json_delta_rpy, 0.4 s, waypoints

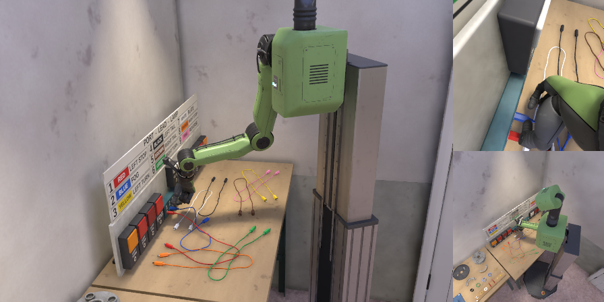R 439 -310 58, 49 23 -84, -49 -72 -49, 12, tips 16 27 106, 20 65 108, 7 44 65, -10 42 58. Base. Camera 553 1116 877, -21 -90 -39, -97 24 -4

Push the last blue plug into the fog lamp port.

{"arm": {"position": {"x": -80.2, "y": -22.6, "z": 45.5}, "rotation": {"roll": -5.4, "pitch": 3.7, "yaw": 1.3}, "grip": 0.14, "thumb": {"thumb_x": 1.1, "thumb_y": -0.3, "thumb_z": -0.5}, "index": {"index_x": -2.0, "index_y": 2.3, "index_z": -0.5}, "middle": {"middle_x": 0.0, "middle_y": -0.1, "middle_z": 7.9}, "ring": {"ring_x": 0.0, "ring_y": -1.2, "ring_z": 6.9}}, "base": {"forward": -0.3, "left": 0.0, "turn_left": 0.0}}
